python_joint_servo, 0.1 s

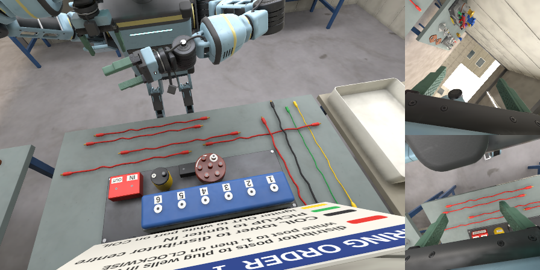R joints 149 43 -79 131 -45 98 -86, 258 -157 366, 0 0 -100, 2 100 0, 102. L joints 133 32 -101 109 36 1 9, 488 -87 411, 24 -97 -8, 47 4 88, 101. Torso joints 449. Base. Camera 942 98 765, -54 5 -84, 16 99 -4
right.servo_j([2.601, 0.758, -1.379, 2.279, -0.784, 1.711, -1.498])
right.gripper.move(0.102)
left.servo_j([2.313, 0.556, -1.758, 1.908, 0.626, 0.015, 0.151])
left.gripper.move(0.101)
torso.move(0.449)
base.move(0.000, 0.000, 0.000)

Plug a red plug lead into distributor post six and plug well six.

right.servo_j([2.577, 0.808, -1.417, 2.291, -0.841, 1.718, -1.455])
right.gripper.move(0.069)
left.servo_j([2.310, 0.549, -1.784, 1.923, 0.559, 0.104, 0.092])
left.gripper.move(0.068)
